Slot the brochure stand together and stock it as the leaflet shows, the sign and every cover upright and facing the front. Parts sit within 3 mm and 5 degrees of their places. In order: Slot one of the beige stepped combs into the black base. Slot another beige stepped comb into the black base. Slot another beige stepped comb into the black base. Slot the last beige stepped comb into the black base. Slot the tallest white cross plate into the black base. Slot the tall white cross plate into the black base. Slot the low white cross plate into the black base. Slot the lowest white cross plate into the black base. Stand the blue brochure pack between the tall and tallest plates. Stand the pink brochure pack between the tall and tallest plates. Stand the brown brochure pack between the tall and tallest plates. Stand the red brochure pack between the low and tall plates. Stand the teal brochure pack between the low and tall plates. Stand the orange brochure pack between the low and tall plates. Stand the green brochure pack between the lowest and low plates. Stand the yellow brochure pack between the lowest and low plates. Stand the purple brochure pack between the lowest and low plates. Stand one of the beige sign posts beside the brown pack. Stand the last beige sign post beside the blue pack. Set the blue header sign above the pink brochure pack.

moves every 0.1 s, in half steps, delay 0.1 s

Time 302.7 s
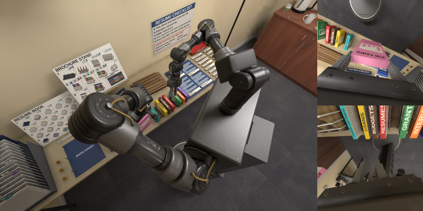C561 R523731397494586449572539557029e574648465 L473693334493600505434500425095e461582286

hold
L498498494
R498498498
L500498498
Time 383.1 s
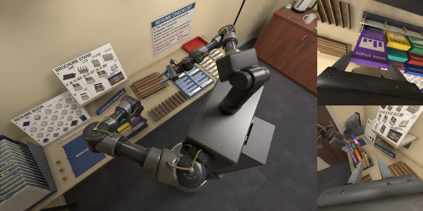C561 R496707415413543475470494595043e608657463 L450735362474591533421500439095e435647293

L502534500
L500546498
L500556498
L500562498e504544498
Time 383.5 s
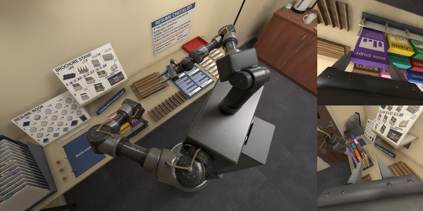C561 R496707415413543475470494595043e608657463 L450744363473590534421500438095e436654293

L500562500e506542500
L502554500e506538500
L502546498e506534498
L502530498e504522498
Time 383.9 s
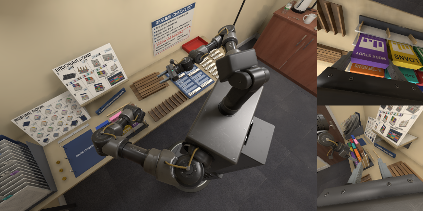C561 R496707415413543475470494595043e608657463 L450757363473590534421500438095e437663293

L502514500
hold
L500498500
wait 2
L500498498
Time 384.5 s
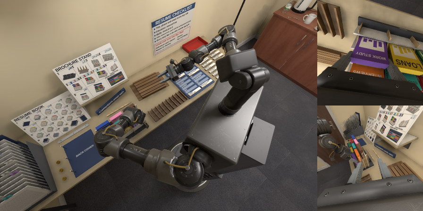C561 R496707415413543475470494595043e608657463 L450760363473590534421500438095e438667293

hold
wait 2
L500500500500500500510
L500500500500500500503
L500494500
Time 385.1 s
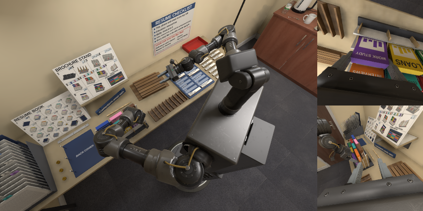C561 R496707415413543475470494595043e608657463 L450760362474590534421500438102e438667293

L500484500
L500458500
L500424498e490446501
L502398498e488422503
